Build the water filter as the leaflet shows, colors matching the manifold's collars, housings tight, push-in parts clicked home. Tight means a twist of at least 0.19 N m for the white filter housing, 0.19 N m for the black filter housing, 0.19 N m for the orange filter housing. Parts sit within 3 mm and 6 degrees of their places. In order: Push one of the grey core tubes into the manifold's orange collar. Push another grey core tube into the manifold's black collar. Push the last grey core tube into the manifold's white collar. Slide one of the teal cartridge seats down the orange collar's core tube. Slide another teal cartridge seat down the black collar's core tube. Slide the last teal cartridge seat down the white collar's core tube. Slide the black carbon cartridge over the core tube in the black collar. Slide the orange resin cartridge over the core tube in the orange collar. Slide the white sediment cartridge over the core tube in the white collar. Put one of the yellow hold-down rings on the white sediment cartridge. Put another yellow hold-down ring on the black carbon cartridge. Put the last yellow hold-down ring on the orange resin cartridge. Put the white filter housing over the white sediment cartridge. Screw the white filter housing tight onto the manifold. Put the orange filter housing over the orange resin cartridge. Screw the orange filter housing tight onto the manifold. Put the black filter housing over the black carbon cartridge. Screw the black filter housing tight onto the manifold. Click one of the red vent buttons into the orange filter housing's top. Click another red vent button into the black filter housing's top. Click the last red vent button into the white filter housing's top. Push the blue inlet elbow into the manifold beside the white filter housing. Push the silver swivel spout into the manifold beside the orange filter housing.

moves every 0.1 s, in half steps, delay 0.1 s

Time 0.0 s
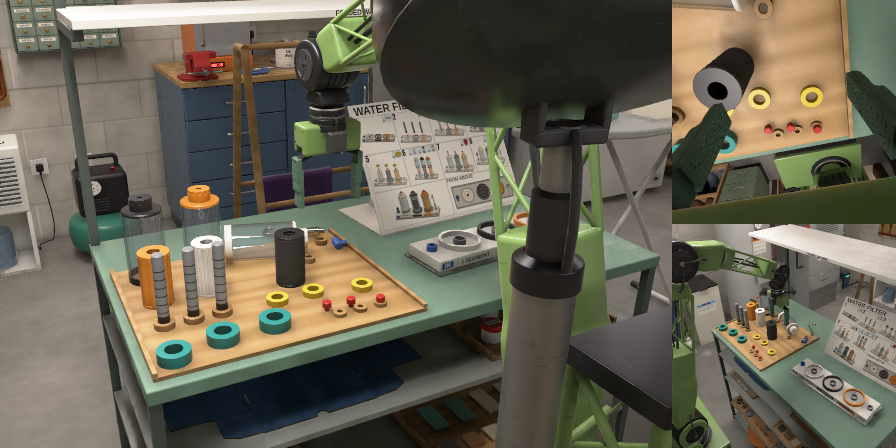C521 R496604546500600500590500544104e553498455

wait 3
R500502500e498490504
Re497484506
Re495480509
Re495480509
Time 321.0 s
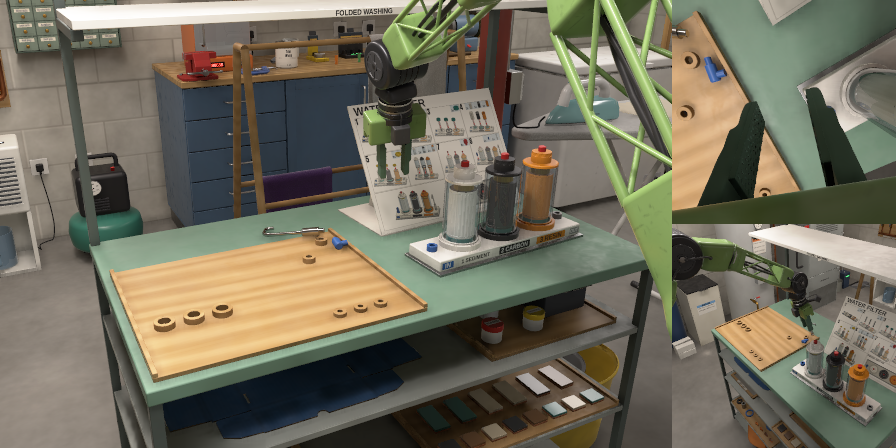C521 R526604574503596529597490524037e565491460

R427584510520496500500
R428582508520494498500
R426582508518494498500
R433578509516494500500
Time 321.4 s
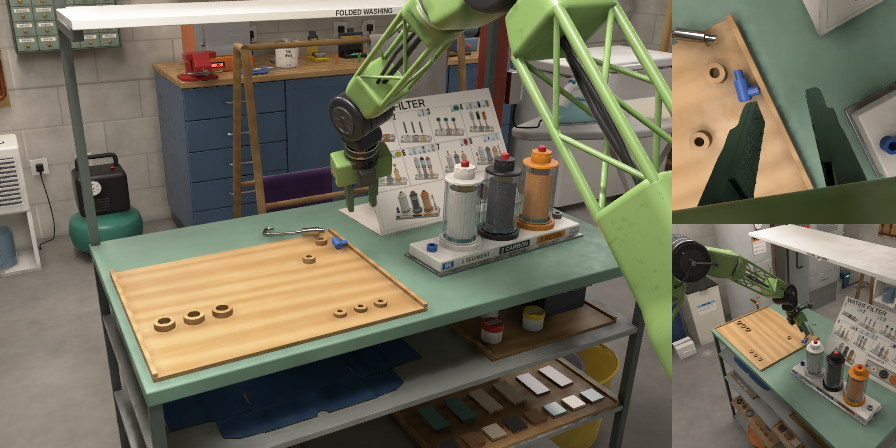C521 R508624576503590543595485526037e550500465

R453568511512496501500
R473554509508498499500
R488530505
hold
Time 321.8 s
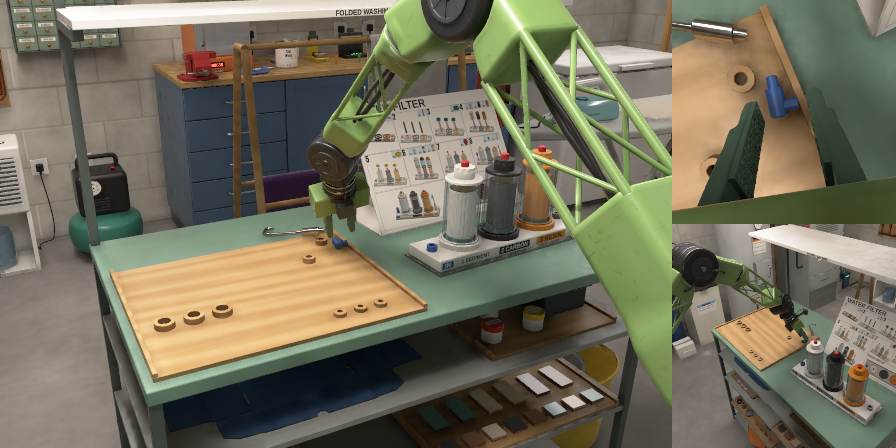C521 R501636578502587549595483526037e544507469

hold
hold
R503516506502502500500
R503530510502504500500
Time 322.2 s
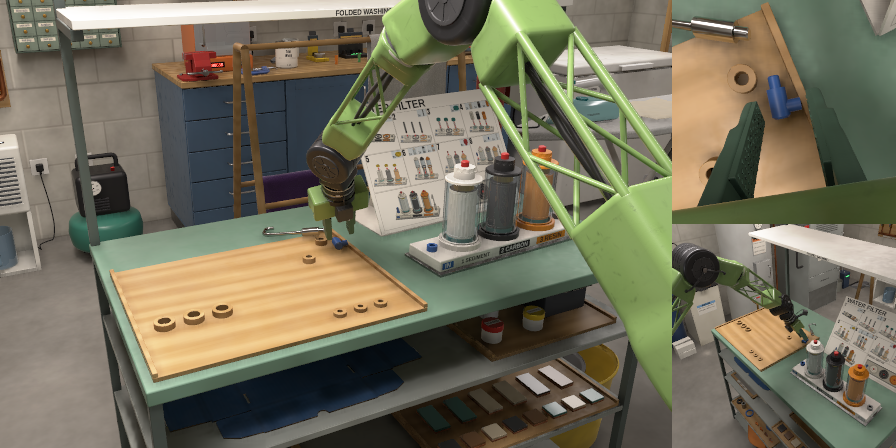C521 R501636578503587549595483526037e544508469

R501534510
R501522506
R500512504
hold
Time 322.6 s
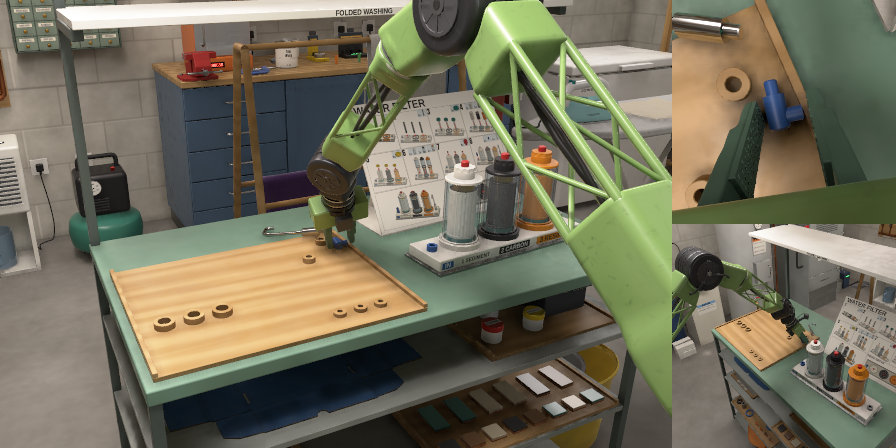C521 R502642580503587549595482524037e542511472

hold
R500504500500500502480
hold
hold
hold
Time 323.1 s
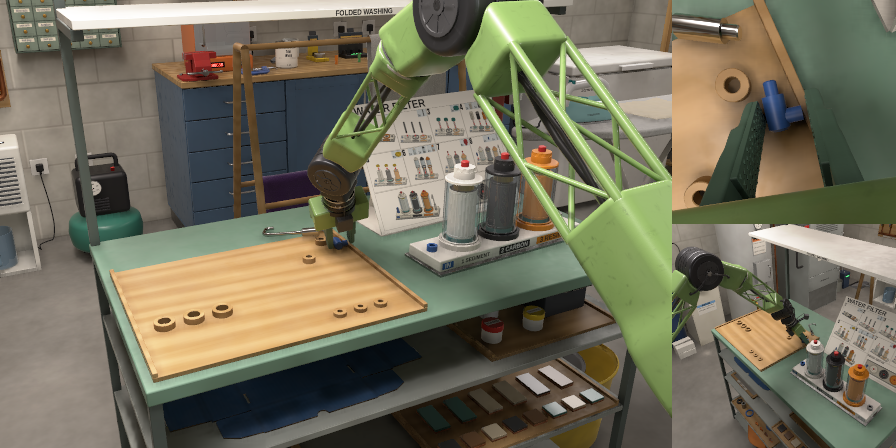C521 R502642580503587550595483524029e543511472

hold
hold
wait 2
R500492500
R502482500498502500500
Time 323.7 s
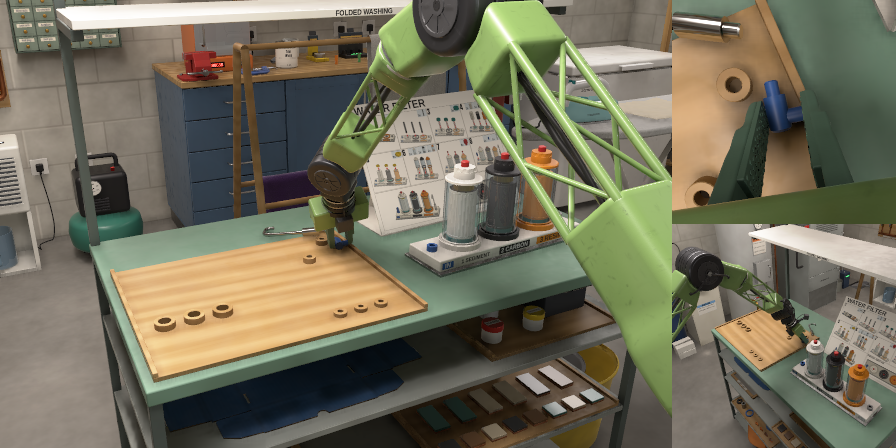C521 R501641580503587550595483524028e543511472

R505476493488510497500
R507480487475516497500
R504490481470520497500
R506496477466524500500
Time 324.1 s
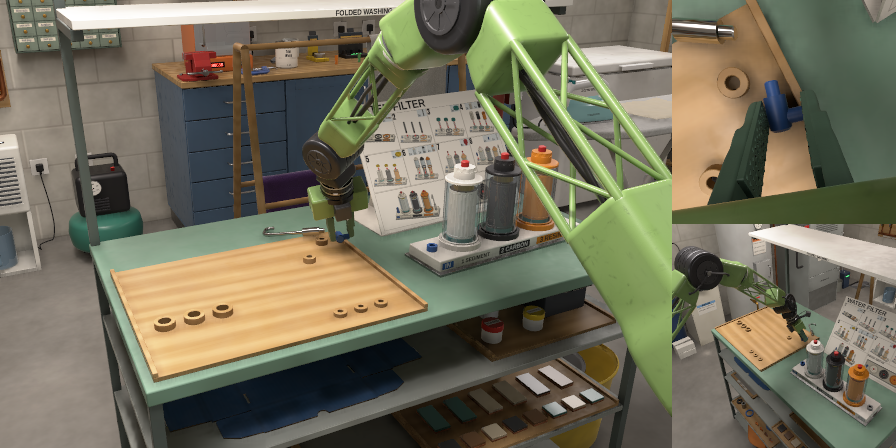C521 R503637577509593536597484517028e543511472

R505498475464524500500
R506498477464522500500
R504498477464522502500
R501500476464524504500
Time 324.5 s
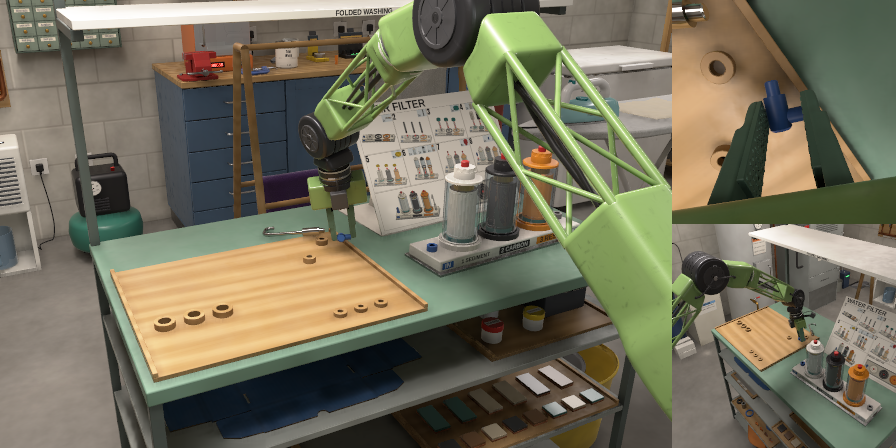C521 R504637572512599509599487504028e543517478

R501496476466524504500
R502496478466522506500
R502498478464522506500
R502496478465522508500
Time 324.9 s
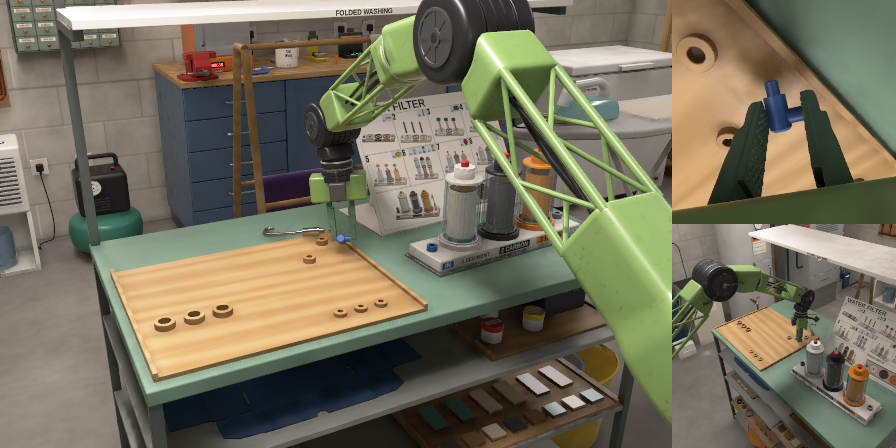C521 R504636567508598483599490490028e545524484

R498498478465522510500
R500496480465522510500
R498496480465522512500
R498496480467522512500
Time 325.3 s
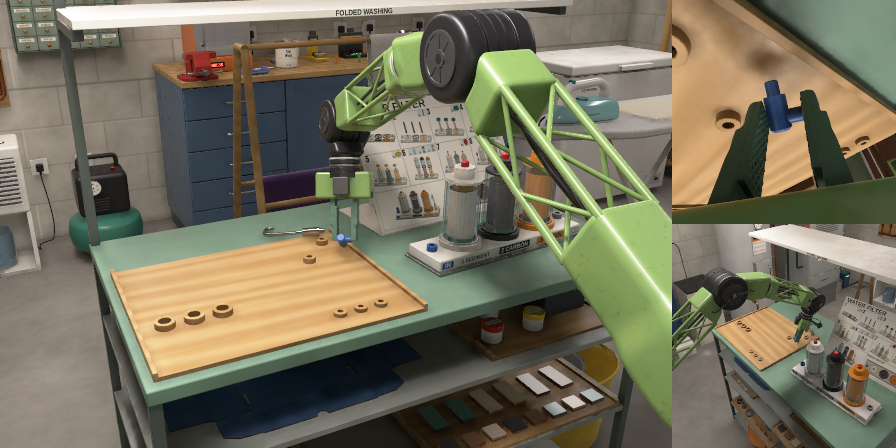C521 R503635563496591459597493476028e548532491

R498494480467520514500
R496494480467520516500
R496494480467520516500
R498492482468520518500
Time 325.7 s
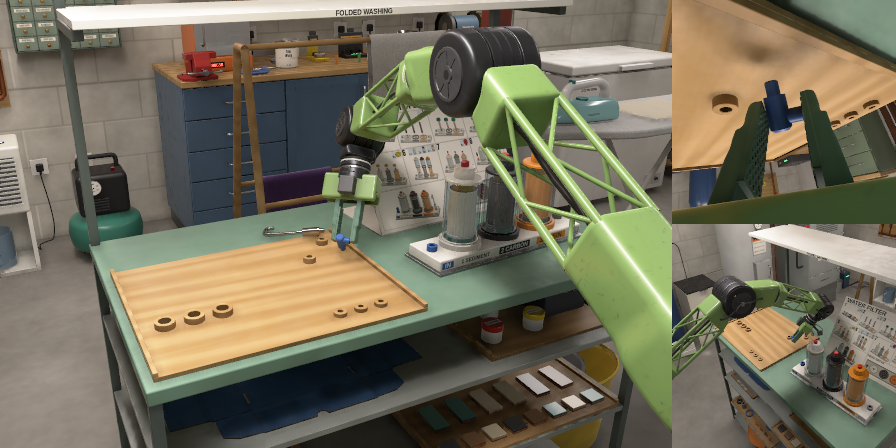C521 R503633558480578441593496463028e553538497

R496494484468520518500
R496492484470520519500
R496494484470520519500
R495498487472518519500
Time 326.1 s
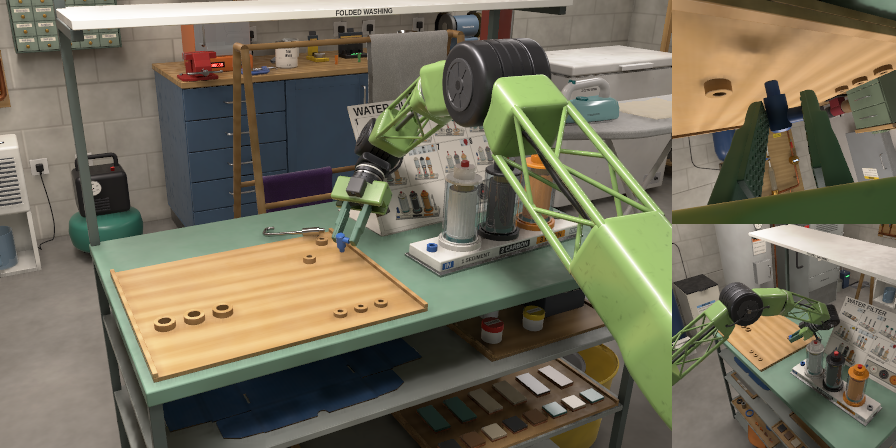C521 R502632555463562431588499452028e558541501

R495510492478514516500
R499516494485510512500
R500514496493506507500
hold
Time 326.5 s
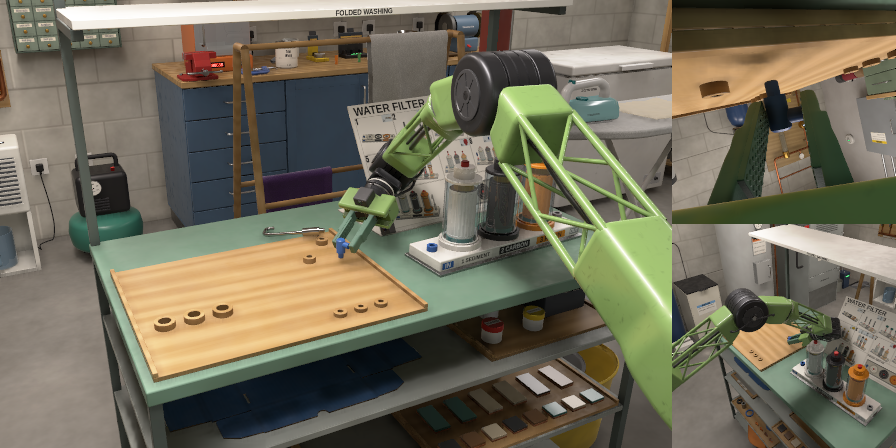C521 R501634553451547427583500444028e561546504

hold
hold
R500504500
R500508500502500498500
R500512498502500496500
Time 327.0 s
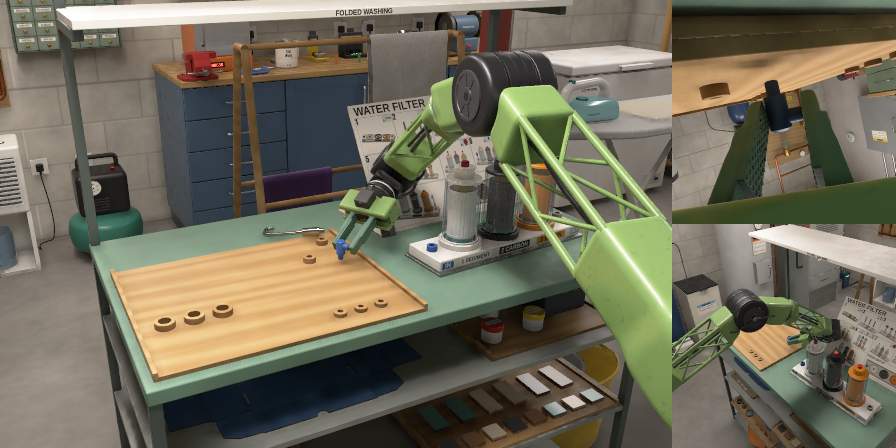C521 R501635553450547427583501444028e562546505

R500512498
R500512500
R500512500
R500510500
